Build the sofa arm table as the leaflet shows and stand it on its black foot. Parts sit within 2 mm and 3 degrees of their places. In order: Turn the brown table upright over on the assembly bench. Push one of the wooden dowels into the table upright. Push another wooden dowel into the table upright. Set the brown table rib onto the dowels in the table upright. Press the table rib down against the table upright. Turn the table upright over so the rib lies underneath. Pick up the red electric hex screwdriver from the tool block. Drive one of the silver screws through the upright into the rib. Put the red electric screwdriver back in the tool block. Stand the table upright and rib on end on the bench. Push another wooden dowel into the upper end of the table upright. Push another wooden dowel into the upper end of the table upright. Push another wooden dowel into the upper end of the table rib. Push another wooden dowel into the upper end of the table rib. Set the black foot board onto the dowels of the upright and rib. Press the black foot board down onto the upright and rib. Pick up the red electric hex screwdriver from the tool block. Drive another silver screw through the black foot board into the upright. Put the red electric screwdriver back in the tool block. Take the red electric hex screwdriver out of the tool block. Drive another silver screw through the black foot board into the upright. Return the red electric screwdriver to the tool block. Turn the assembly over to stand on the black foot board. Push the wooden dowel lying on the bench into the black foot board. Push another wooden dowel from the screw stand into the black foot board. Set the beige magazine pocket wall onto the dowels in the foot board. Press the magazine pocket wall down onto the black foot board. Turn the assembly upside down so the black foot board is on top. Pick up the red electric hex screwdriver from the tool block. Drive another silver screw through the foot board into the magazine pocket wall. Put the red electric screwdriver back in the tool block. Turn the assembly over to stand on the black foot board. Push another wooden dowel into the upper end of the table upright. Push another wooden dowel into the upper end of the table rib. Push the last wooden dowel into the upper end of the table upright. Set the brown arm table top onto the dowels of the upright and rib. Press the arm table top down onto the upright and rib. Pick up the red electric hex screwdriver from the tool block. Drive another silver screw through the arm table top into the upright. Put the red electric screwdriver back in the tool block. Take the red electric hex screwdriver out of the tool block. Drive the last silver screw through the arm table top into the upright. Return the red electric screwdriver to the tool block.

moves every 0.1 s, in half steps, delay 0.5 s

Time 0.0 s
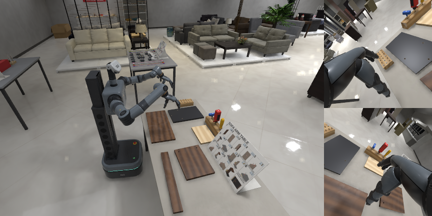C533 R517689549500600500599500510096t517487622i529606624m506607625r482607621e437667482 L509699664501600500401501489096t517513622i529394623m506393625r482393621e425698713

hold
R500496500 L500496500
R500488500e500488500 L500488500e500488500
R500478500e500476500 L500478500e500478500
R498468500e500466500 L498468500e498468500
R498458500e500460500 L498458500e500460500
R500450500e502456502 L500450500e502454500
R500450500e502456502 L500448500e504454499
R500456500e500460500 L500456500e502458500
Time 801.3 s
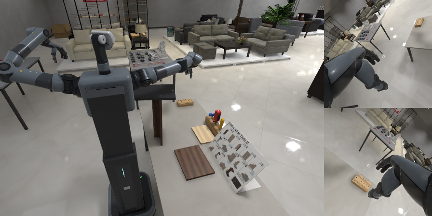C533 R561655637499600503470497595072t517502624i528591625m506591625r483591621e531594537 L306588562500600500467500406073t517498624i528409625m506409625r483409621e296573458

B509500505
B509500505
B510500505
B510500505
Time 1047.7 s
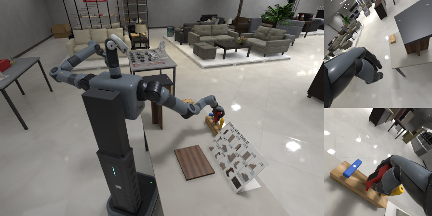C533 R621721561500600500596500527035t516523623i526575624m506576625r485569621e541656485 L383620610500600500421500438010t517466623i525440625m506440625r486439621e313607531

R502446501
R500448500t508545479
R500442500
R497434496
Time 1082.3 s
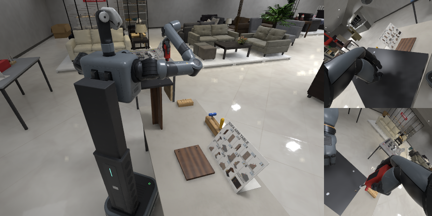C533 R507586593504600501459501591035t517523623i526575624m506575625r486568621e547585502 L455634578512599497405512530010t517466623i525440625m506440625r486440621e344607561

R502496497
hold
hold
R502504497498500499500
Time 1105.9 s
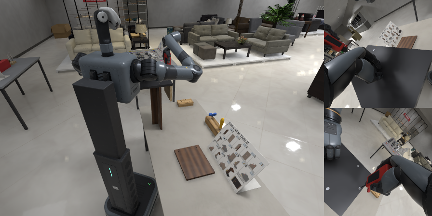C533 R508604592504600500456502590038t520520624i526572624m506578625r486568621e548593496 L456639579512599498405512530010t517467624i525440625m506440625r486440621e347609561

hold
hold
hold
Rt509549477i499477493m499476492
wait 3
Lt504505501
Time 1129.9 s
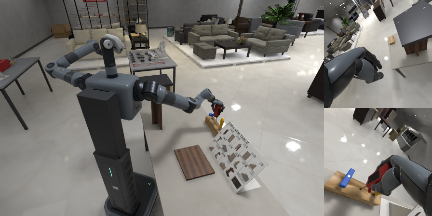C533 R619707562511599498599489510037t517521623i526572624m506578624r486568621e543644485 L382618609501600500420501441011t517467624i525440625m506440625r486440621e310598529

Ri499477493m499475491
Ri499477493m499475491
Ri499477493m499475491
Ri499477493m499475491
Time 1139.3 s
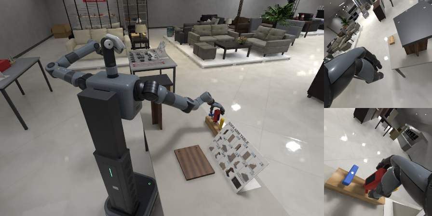C533 R619714563510599498599490509072t516502624i528591625m506591625r483591621e540647489 L383618609500600500419500441011t517467624i525440625m506440625r486440621e310598529

R471436498499482502500t500508500i499492500m500492500r501492500
R448432495499462502500t500512500i499488500m500488500r501488500
R435428492498454503500t500501500i500499500m500499500r501494500e526458419
R432426493498454503500t501513499i500494499m500497499r500495500
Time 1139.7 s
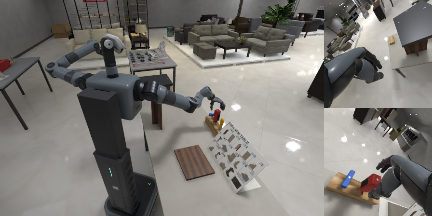C533 R618700564510599498599490510072t516502624i528591625m506591625r483591621e545642483 L383618609500600500420500441011t517467624i525440625m506440625r486440621e310598529

R431426494499454504500t500501500i500498500m500497500
R432428495499452504500t500504500i500495500r500497500
R435430495499454504500t500502500m500499500
R435428495499454504500t501522496i499488498m500496499
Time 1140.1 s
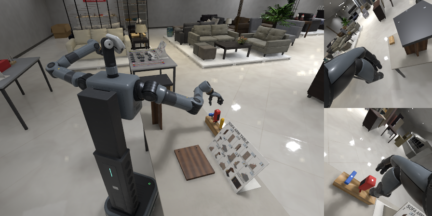C533 R610687563510599498596491528055t517511624i527582625m506582625r484582621e548638473 L383618610500600500420500441011t517467624i525440625m506440625r486440621e310598529

R434426494498454503500t500501500i500499500m500498500
R434426494498454503500e500432464
R434428494498454506500e498444473
R432428495498454506500
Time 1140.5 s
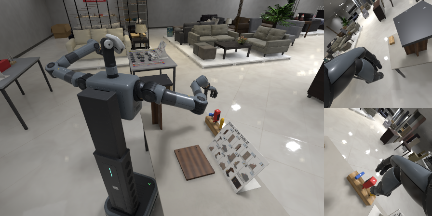C533 R595671561509600500580493559049t517514624i526579625m506580625r485579621e552627458 L383618609500600500419500441011t517467624i525440625m506440625r486440621e310598529

R432426495499452504500
R435428495499454504500
R435426495499454504500
R434428494498454503500
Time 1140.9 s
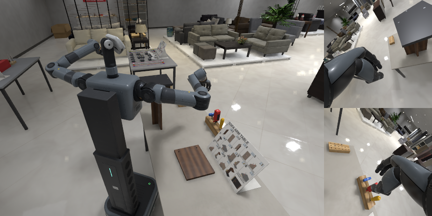C533 R578654559506600501552496586043t517517623i526577625m506578625r485578621e552611447 L383618609500600500420500441011t517467624i525440625m506440625r486440621e310598529

R434428494498454503500
R434426494499452504500
R432426495499452504500
R438430495499458504500
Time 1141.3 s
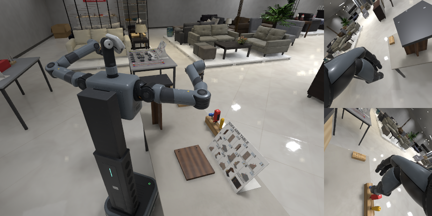C533 R565640558504600502523498597045t517516624i526578625m506578625r485578621e552609445 L383618609500600500420500441011t517467624i525440625m506440625r486440621e310598529

R464456497499474504500
R490484500
hold
hold
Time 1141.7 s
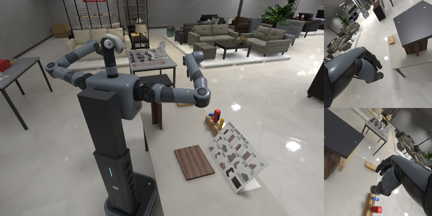C533 R548623556502600501483500599045t517516624i526578625m506578625r485578621e553606449 L383618609500600500420500441011t517467624i525440625m506440625r486440621e310598529

R500500500
hold
B498500504
B493500513
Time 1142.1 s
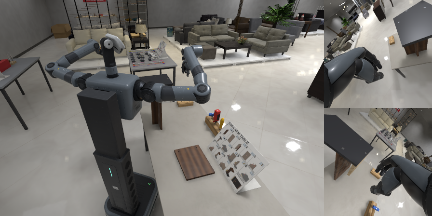C533 R543617556500600500472500596045t517516624i526578625m506578625r485578621e553603451 L383618609500600500420500441011t517467624i525440625m506440625r486440621e310598529

B486500526
R495496496 B478499537
L491496492 B471499545
B467499550
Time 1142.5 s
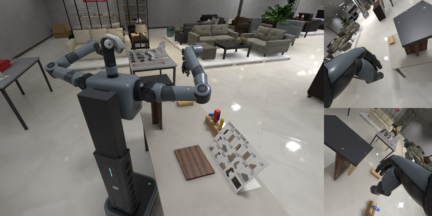C533 R543618556500600500472500596045t517516624i526578625m506578625r485578621e553604451 L382618609500600500420500440011t517467624i525440625m506440625r486440621e310598528

B463499557
B460498566
R503502500 L503500497 B459498569
R500500500500498500500 B459498569
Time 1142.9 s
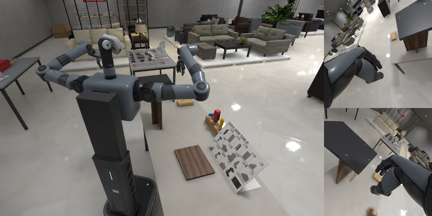C533 R531618563499600500461500592045t517516624i526578625m506578625r485578621e552603457 L365618597500600500427500432011t517467624i525440625m506440625r486440621e304598513

B462499564
R500500500 B465499560
B470499553
B475500544
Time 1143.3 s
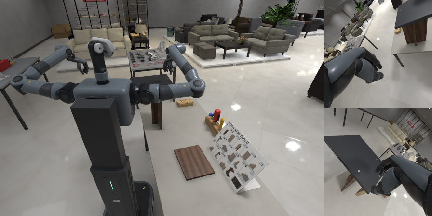C533 R502618565500600500441500581045t517516624i526578625m506578625r485578621e547603469 L333618561500600500444500417011t517467624i525440625m506440625r486440621e292598461

R504502505 B482500530
R504502505 L503502508 B490500517
hold
R502504508500502500500 B506501504
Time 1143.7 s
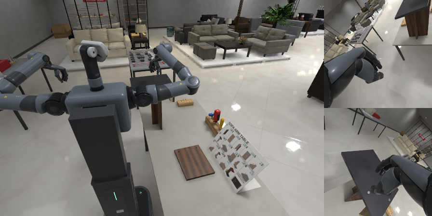C533 R478617561500600500426500568045t517516624i526578625m506578625r485578621e541603477 L313617525500600501461501408011t517467624i525440625m506440625r486440621e292599420

R502504506 L501500508 B514501508
B523501514
B531501518
L495504506 B538502521
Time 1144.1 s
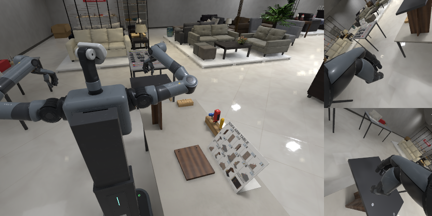C533 R471617559500600500423500563045t517516624i526578625m506578625r485578621e539603478 L309617514500600501466501406011t517467624i525440625m506440625r486440621e293599408

L495504504 B544502522
B551502522
R497500505 B557502522
B562502525
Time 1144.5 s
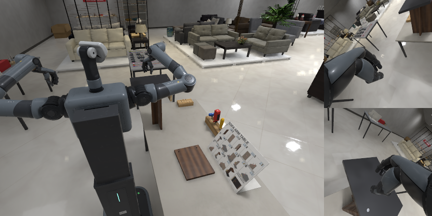C533 R468617567500600501422499563045t517516624i526578625m506578625r485578621e537604485 L306617519500600501468501405011t517467624i525440625m506440625r486440621e292598412

R497502505 B565502526
B568502527
B568503528
B569503528
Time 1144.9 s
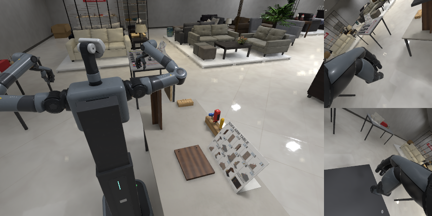C533 R451617590500600501418500557045t517516624i526578625m506578625r485578621e526604510 L292617530500600501475501403011t517467624i525440625m506440625r486440621e287598421

B569502526
B567502524
B565502526
B560502525
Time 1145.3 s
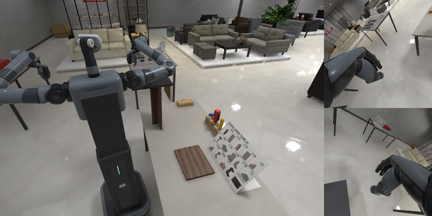C533 R427617620500600500413500550045t517516624i526578625m506578625r485578621e510603546 L274618547500600500483500401011t517467624i525440625m506440625r486440621e279598437

B556502522
B550502520
B544501517
R504498496 L504498496 B536501513
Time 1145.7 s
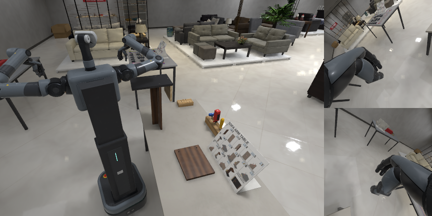C533 R400617648500600500409500542045t517516624i526578625m506578625r485578621e489603582 L254618562500600500492500400011t517467624i525440625m506440625r486440621e268598454

B529501510
R506498494 L506496496 B521501508
L504496496 B513501504
hold
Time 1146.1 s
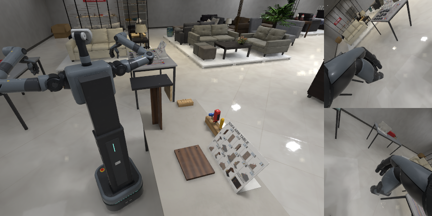C533 R374617671500600500406500535045t517516624i526578625m506578625r485578621e465603615 L235618574500600500499500400011t517467624i525440625m506440625r486440621e256598468

B501501497
B500501493
B501501488
B502500481
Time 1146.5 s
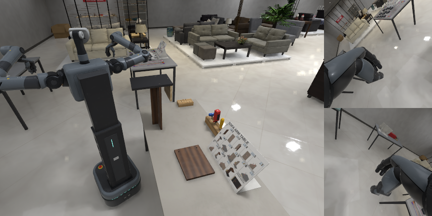C533 R365618679500600500405500533045t517516624i526578625m506578625r485578621e457603625 L228618579500600500502500400011t517467624i525440625m506440625r486440621e253598472

B504500475
R502502504 B505500469
R504500502 L502500502 B505500464
B505500457
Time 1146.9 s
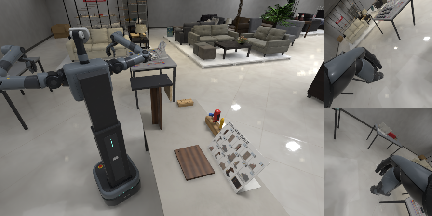C533 R368617678500600500406500534045t517516624i526578625m506578625r485578621e458604625 L230617581500600501500501400011t517467624i525440625m506440625r486440621e251598475

B506500452
B507500448
L501500504 B507500444
B508500439
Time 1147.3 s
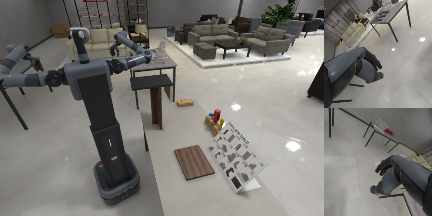C533 R378618680500600500409500542045t517516624i526578625m506578625r485578621e463604619 L233618593500600500492500400011t517467624i525440625m506440625r486440621e247598484

R502500500 B509500435
B509500431
B509500427
B510500423
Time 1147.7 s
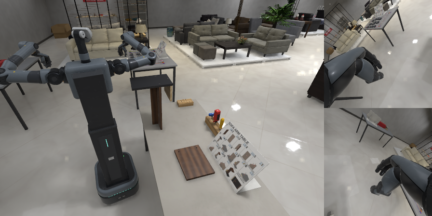C533 R399617679500600500416500554045t517516624i526578625m506578625r485578621e473604608 L242618614500600500478500402011t517467624i525440625m506440625r486440621e241598503

R502500499 B511500420
B511500417
B511500415
B512500414
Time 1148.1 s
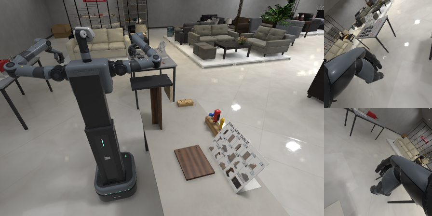C533 R429617672500600500430500571045t517516624i526578625m506578625r485578621e487604584 L262618644500600500457500410011t517467624i525440625m506440625r486440621e236597539

L503498498 B512499412
B512499410
B511499410
B512499411
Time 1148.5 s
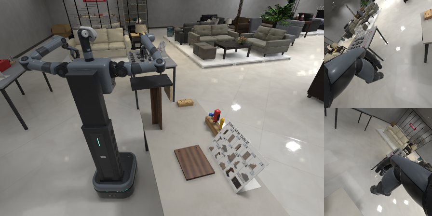C533 R459617658500600500449500586045t517516624i526578625m506578625r485578621e495604558 L290618670500600500437500422011t517467624i525440625m506440625r486440621e240597574

B512499411
B512499411
B511499412
B512499414
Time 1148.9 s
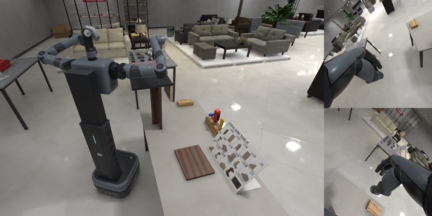C533 R484617638500600500470500595045t517516624i526578625m506578625r485578621e496604537 L322618688500600500421500439011t517467624i525440625m506440625r486440621e250597602

B512499415
B511499418
B510499420
L498500500 B510499424
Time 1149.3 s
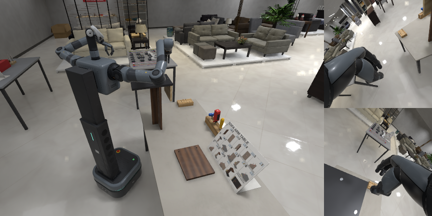C533 R506617609500600500495500600045t517516624i526578625m506578625r485578621e492604508 L363618699500600500408500461011t517467624i525440625m506440625r486440621e270597634

B510500427
B509500431
B509500434
B509500437
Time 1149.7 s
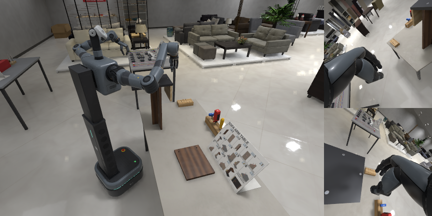C533 R520617573500600500523500597045t517516624i526578625m506578625r485578621e477604477 L407618699500600500401500488011t517467624i525440625m506440625r486440621e304597664

B508500443
L498498500 B507500447
B506500453
B506500458
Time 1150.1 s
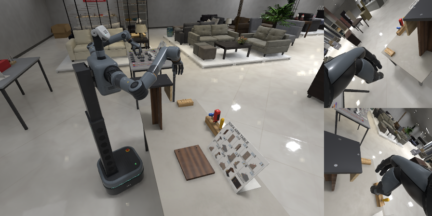C533 R524617544500600500542500591045t517516624i526578625m506578625r485578621e462604459 L439618690500600500400500509011t517467624i525440625m506440625r486440621e332597678

R498498502 B505500464
L499500502 B504500469
B504500474
R498500501 B503500480
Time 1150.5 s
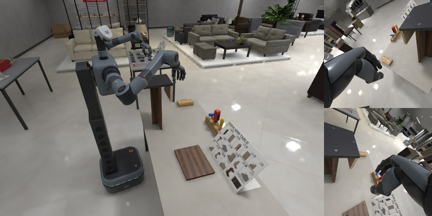C533 R523617524500600500555500583045t517516624i526578625m506578625r485578621e451604450 L461618681500600500403500523011t517467624i525440625m506440625r486440621e350597684

B502500485
R499500503 L496500501 B501500491
hold
hold
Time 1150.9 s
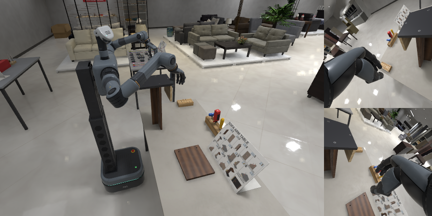C533 R521617509500600500564500577045t517516624i526578625m506578625r485578621e440604443 L475617672500600500406500533011t517467624i525440625m506440625r486440621e366597687

hold
hold
hold
hold
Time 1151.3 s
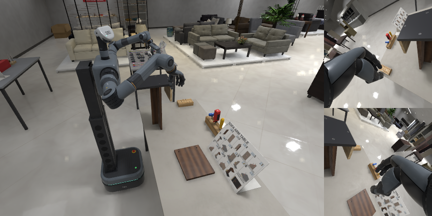C533 R519617504500600500567500574045t517516624i526578625m506578625r485578621e435604440 L480617668500600500407500537011t517467624i525440625m506440625r486440621e374598688

hold
E502500
E519502
E548507
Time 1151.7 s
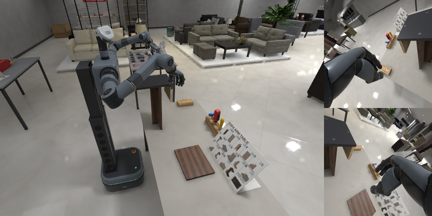C533 R519617504500600500567500575045t517516624i526578625m506578625r485578621e435604440 L480618669500600500407500537011t517467624i525440625m506440625r486440621e373598688

E581512
E603516
E608517
E594515
E563510
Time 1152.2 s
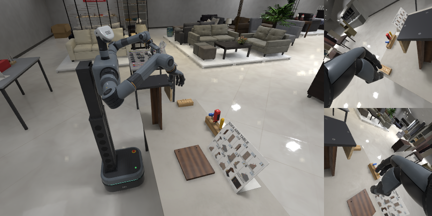C533 R519617504500600500567500575045t517516624i526578625m506578625r485578621e435604440 L480618669500600500407500537011t517467624i525440625m506440625r486440621e373598688

hold
hold
hold
hold
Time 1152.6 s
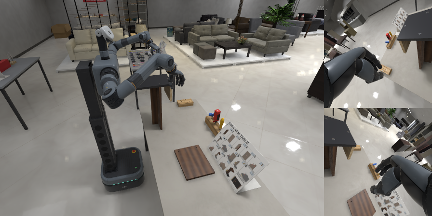C533 R519617504500600500567500575045t517516624i526578625m506578625r485578621e435604440 L480618669500600500407500537011t517467624i525440625m506440625r486440621e373598688

hold
hold
R491530518517502513500 L499528483480496505500t500501500i500498500m500499500r500499500
R484560535532506526500 L497558466460494509500t500507500i501493500m500493500r499493500
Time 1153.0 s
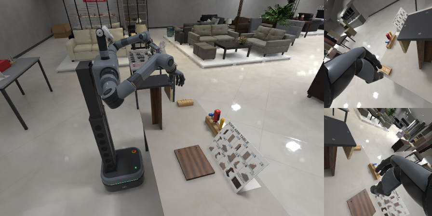C533 R519617504500600500567500575045t517516624i526578625m506578625r485578621e435604440 L480618669500600500407500537011t517467624i525440625m506440625r486440621e373598688

R482570541537506531500 L500570458453494511500t500512500i501488500m500488500r499489500
R481570543539506532500 L500570458451492511500t500516500i501484500m500484500r499486500
R480574542539506532500 L497570460451492511500r499488500e488556499
R478572541537506531500 L495570459451492511500e493554496
R478572541537508531500e486556506 L495570459453492511500
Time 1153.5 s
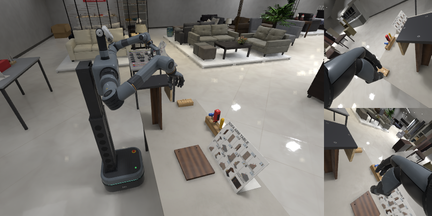C533 R517624508491599512568497573045t517516624i526578625m506578625r485578621e435609440 L479624664497599485406503535014t517468624i525438625m506438625r486438621e373603688

R480572542539508532500 L495572459453492511500
R480574540539506532500 L496572457454492510500
R478576541537506531500 L496572455452492509500
R477576543537508531500 L496572455451492511500
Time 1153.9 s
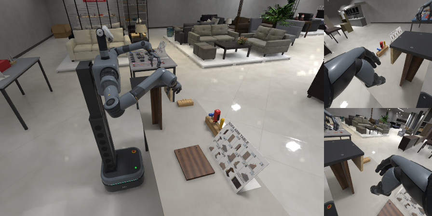C533 R511639519469586540573495569045t517516624i526578625m506578625r485578621e434622441 L479639654491586450404506527044t517483624i526423625m506423625r485423621e372614688

R477576543537508531500 L496572457453492511500
R475576543537506529500 L494572457455492512500
R475576543537508529500 L494574455453492511500
R475576545537508531500e475564545 L494576455453492511500e497572451
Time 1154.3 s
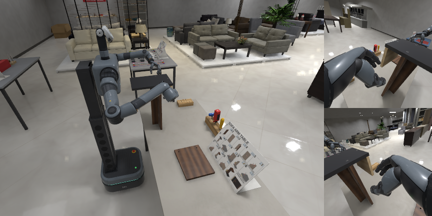C533 R507652528454565561577494564045t517516624i526578625m506578625r485578621e431633443 L478652645489565425402507521046t517484624i526422625m506422625r485422621e371626686

R474574547535506531500e478558548 L495572453455492510500e500564450
R476556555527504522500 L502554444465494507500
R479536558516504515500 L506534441478496504500
R488518536509502507500 L505516462491498504500
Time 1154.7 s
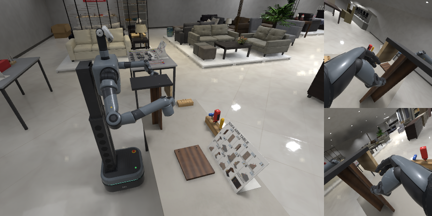C533 R501669539446528579582496557045t517516624i526578625m506578625r485578621e425653453 L477669634490528405401504512046t517484624i526422625m506422625r485422621e369648676

R495506511
L499500498500500500500
hold
hold
